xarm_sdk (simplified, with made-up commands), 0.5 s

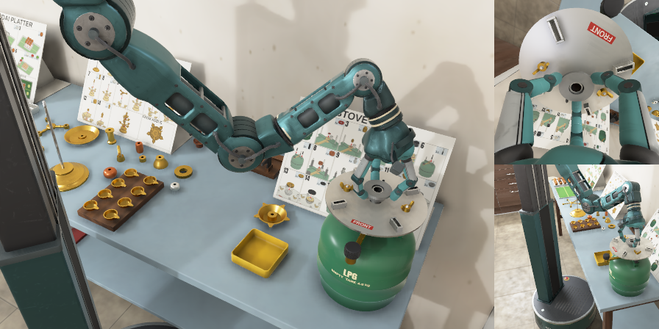R 556 -176 291, 0 0 -100, -58 81 0, 52, tips 0 -35 153, 30 17 152, -29 17 152. Base. Camera 36 -788 928, 28 74 -61, 94 -35 0
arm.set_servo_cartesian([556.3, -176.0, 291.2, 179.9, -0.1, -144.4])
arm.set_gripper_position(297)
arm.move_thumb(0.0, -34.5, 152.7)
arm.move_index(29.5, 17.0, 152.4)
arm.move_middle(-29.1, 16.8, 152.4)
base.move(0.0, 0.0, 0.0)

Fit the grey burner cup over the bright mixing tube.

arm.set_servo_cartesian([556.8, -176.2, 279.7, 180.0, 0.0, -144.4])
arm.set_gripper_position(271)
arm.move_thumb(0.0, -34.0, 152.1)
arm.move_index(29.1, 16.6, 151.9)
arm.move_middle(-28.7, 15.8, 152.2)
